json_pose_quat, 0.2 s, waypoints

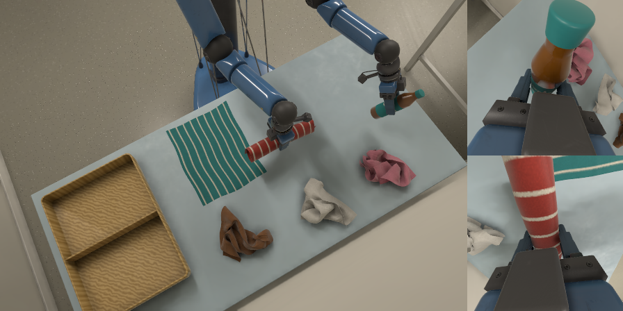R 591 -118 121, 0 0 -100, -100 0 0, 52. L 685 297 138, 55 7 -83, 51 -82 27, 52. Base. Camera 934 -428 1318, -29 11 -95, 48 88 -4
{"right": {"position": [0.591, -0.118, 0.121], "rotation": [0.001, 0.708, -0.706, 0.001], "gripper": 0.052}, "left": {"position": [0.685, 0.297, 0.138], "rotation": [0.055, 0.909, 0.298, 0.287], "gripper": 0.052}, "base": [0.000, 0.000, 0.000]}

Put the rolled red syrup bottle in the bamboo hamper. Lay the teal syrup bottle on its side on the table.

{"right": {"position": [0.582, -0.142, 0.128], "rotation": [0.000, 0.708, -0.706, -0.001], "gripper": 0.042}, "left": {"position": [0.654, 0.277, 0.137], "rotation": [0.075, 0.904, 0.349, 0.237], "gripper": 0.042}, "base": [0.000, 0.000, -0.001]}
